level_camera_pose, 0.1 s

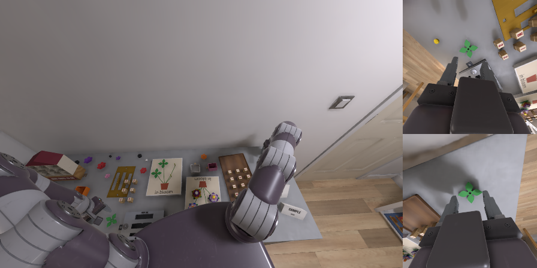R 443 827 523, -1 100 -1, 100 1 -6, 59. L -466 762 145, -1 100 0, 66 0 75, 54. Base. Head -17 50. Camera 876, 0 76 64, 100 0 0
R611707381499600499600501494059 L383691286499600500566500575054 B500500500 E500500

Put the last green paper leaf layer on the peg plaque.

R611708381500600499598500479059 E501500
